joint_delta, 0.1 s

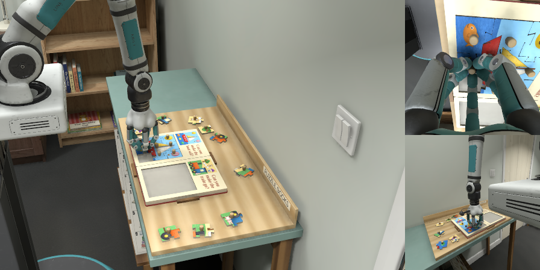R joints -17 39 133 0 9 66, 393 103 53, 0 0 -100, 64 -77 0, 15, tips 0 -16 145, 14 -5 146, 9 12 146, -9 12 146, -15 -5 146. Torso joints 780. Base. Camera 228 -1215 911, 24 82 -53, 96 -27 1

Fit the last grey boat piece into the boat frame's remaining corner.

R499477509499514502506t500497501i504499501m502503501r498503501l497500501 B500500500
